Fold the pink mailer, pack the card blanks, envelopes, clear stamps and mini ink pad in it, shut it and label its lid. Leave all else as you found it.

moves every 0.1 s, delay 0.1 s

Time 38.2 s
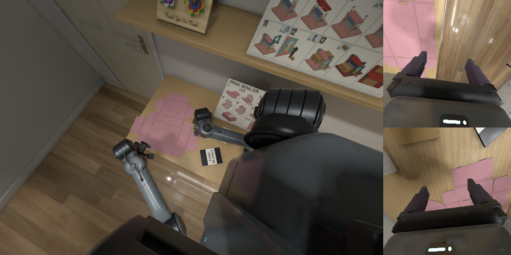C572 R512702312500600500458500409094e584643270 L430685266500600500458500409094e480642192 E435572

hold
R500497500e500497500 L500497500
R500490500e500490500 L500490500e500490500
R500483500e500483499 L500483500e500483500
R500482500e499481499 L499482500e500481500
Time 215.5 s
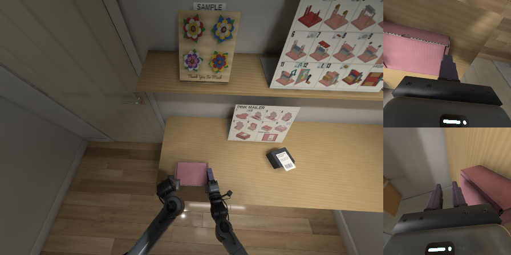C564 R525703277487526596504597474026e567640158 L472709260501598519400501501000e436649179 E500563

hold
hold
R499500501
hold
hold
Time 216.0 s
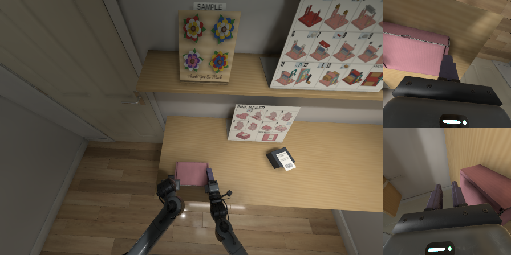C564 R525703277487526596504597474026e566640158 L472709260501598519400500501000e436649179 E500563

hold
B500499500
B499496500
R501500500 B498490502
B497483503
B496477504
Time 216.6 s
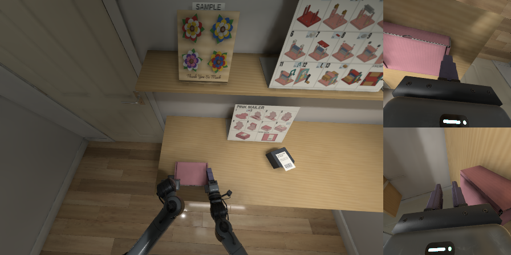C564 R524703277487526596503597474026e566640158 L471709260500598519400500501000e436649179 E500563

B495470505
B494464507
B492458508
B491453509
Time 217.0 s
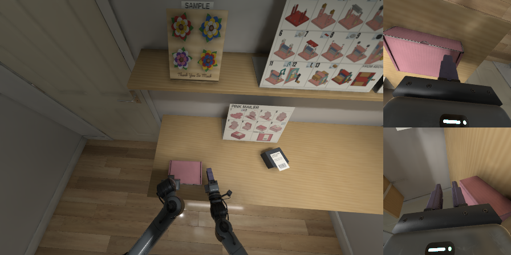C564 R525703277487526596503597474026e566640158 L471709260501598519400501501000e436649179 E500563

B491448509
B491443510
B490439511
B489437512
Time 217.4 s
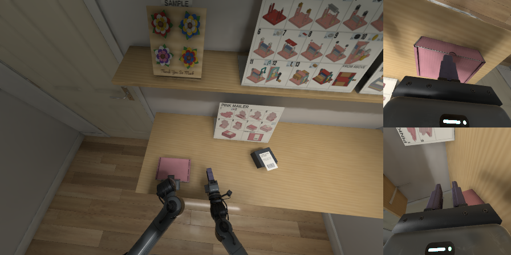C564 R524703277487526596503597474026e566640158 L471709260501598519400501501000e436649179 E500563

B488434512
B488432512
B488431512
B488430513
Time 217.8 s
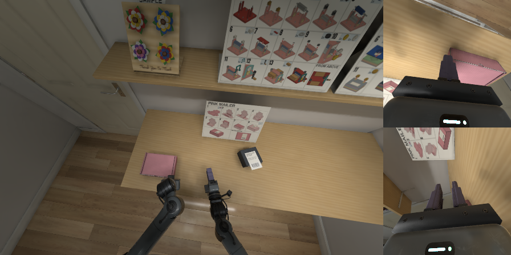C564 R525703277487526596504597474026e566640158 L472709260501598519400501501000e436649179 E500563

B488431513
B488432512
B488433512
B489434512
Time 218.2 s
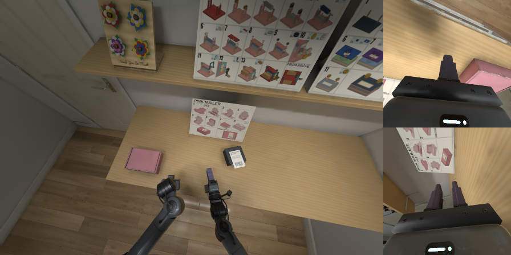C564 R525703277487526596504597474026e566640158 L472709260501598519400501501000e436649179 E500563

B489437511
B490441511
B491446510
B491450509
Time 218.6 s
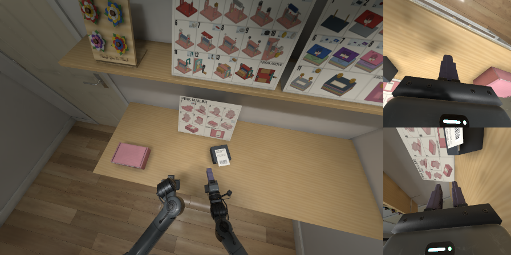C564 R525703277487526596504597474026e566640158 L472709260501598519400501501000e436649179 E500563

B492455508
B493460507
B494466506
B495473505
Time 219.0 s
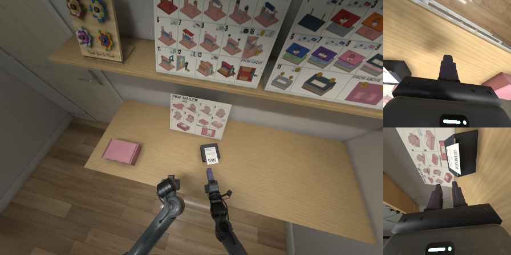C564 R525703277487526596504597474026e566640158 L472709260501598519400501501000e436649179 E500563

B496479504
B497486503
B499492502
hold
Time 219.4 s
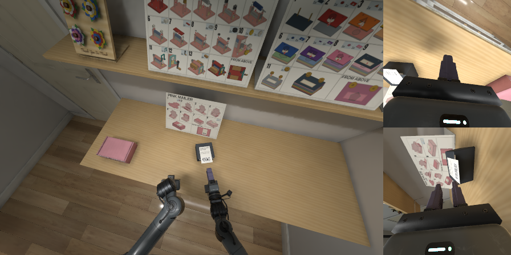C564 R525703277487526596504597474026e566640158 L472709260501598519400501501000e436649179 E500563

L499500501
hold
hold
hold
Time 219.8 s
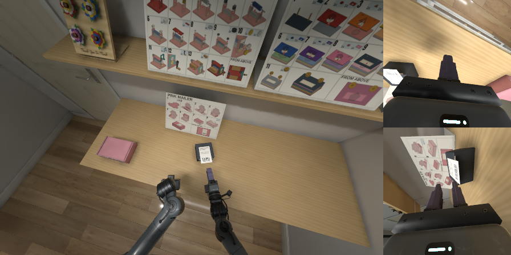C564 R525703277487526596503597474026e567640158 L471709261501598519400500501000e436649179 E500563

hold
R499514510500501500500
R498527520500502500500
R497526525500502500500
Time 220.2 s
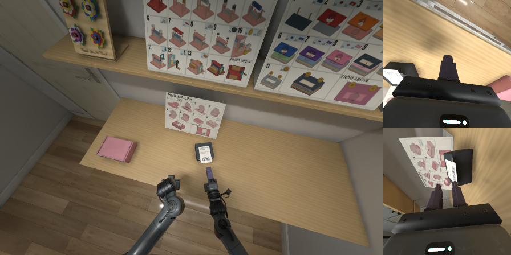C564 R524708280488526596503597474026e565641160 L472709260501598519400501501000e436649179 E500563

R498521522
R499514519
R498506517
R498502515
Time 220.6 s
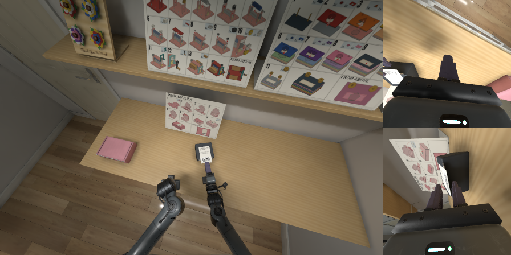C564 R523715290489526596503597475026e560647171 L472709261501598519400500501000e436649179 E500563

R499501513
R500500508
hold
hold
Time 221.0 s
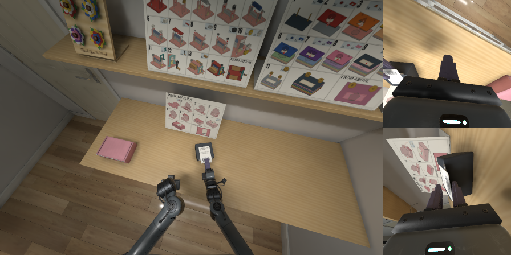C564 R523716295489526596503597474026e559648176 L472709261501598519400500501000e436649179 E500563

hold
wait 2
R499501499
hold
hold
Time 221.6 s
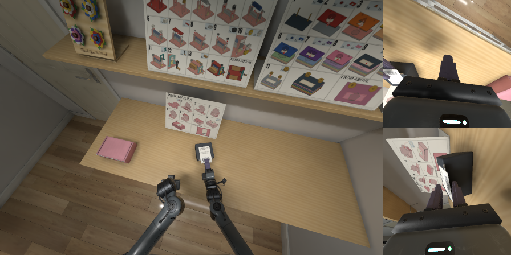C564 R523716294489526596503597474026e559648176 L472709260501598519400501501000e436649179 E500563

hold
R500500500500501500474
hold
R500500500500500500500
hold
